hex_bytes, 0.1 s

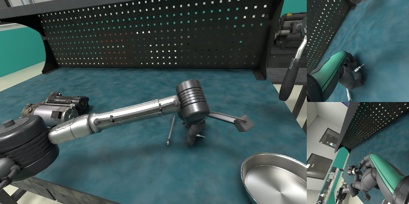R 265 63 318, -100 -4 -4, -5 25 97, 9, tips 16 29 108, 18 60 109, 6 45 63, -10 43 56, -22 42 51. L 86 358 370, -17 98 9, -47 0 -88, 12, tips 17 -28 107, 17 -66 107, 6 -43 74, -10 -40 66, -21 -39 59. Head 19 13. Camera 1155, -5 51 86, 99 10 0

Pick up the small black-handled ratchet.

800800800800800800FFF8008008008008008008008008008008008008008008007F78057C7800800800DFF800800800800800800800800800800800800800800800800800
